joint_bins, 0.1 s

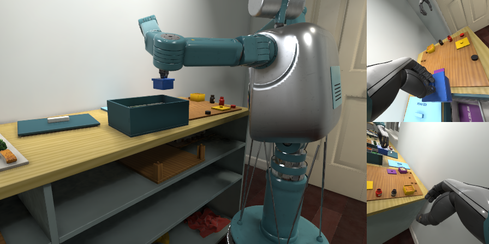R joints -3 147 -21 94 31 57 99, 499 -371 1042, -5 32 -95, 81 57 15, 48, tips 15 15 124, 21 78 126, 4 78 125. L joints 93 68 -60 103 110 -77 -28, 500 280 990, -1 -4 -100, -44 90 -3, 7, tips 14 -34 124, 24 -54 126, 6 -57 125. Torso joints 198. Base. Camera -266 1022 1068, 63 -73 -27, -75 -66 2

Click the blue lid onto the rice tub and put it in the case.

128 128 128 128 128 128 128 128 128 128 128 128 128 128 128 128 128 126 134 131 117 134 120 111 0 128 128 128 128 128 128 128 128 128 128 128 128 128
